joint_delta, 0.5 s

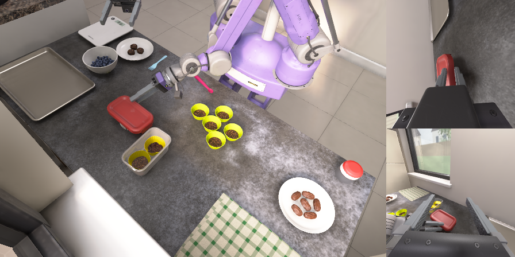R joints 45 3 132 90 80 89, 407 -291 1053, 81 58 -12, 57 -82 -6, 80. L joints -38 36 156 -25 24 -53, 462 -191 811, 76 -43 -49, -53 1 -85, 19. Torso joints 276. Camera 809 326 1480, -48 -34 -81, -65 76 7

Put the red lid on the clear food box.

L498479481487503516481
